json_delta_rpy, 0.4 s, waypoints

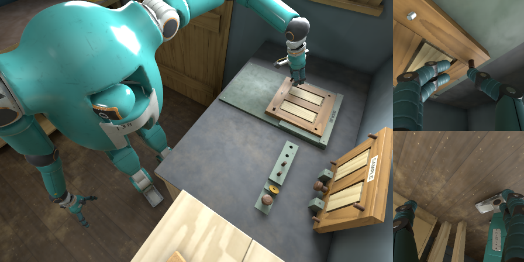R -36 -403 357, 23 5 -97, -78 61 -16, 126, tips 0 -75 146, 12 74 147, -12 74 147. L 402 626 915, 25 30 -92, -74 67 2, 26, tips 0 22 144, 12 -21 147, -12 -21 146. Base. Camera 540 -124 1461, -39 39 -83, 72 70 -1

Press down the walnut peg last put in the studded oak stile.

{"right": {"position": {"x": 1.6, "y": 0.4, "z": 0.7}, "rotation": {"roll": -0.1, "pitch": 0.0, "yaw": 0.0}}, "left": {"position": {"x": -0.1, "y": 0.9, "z": -6.1}, "rotation": {"roll": -1.2, "pitch": -0.1, "yaw": 0.0}, "thumb": {"thumb_x": 0.0, "thumb_y": 0.4, "thumb_z": 1.3}, "index": {"index_x": 0.0, "index_y": 1.9, "index_z": 0.0}, "middle": {"middle_x": 0.0, "middle_y": 2.1, "middle_z": 0.0}}}
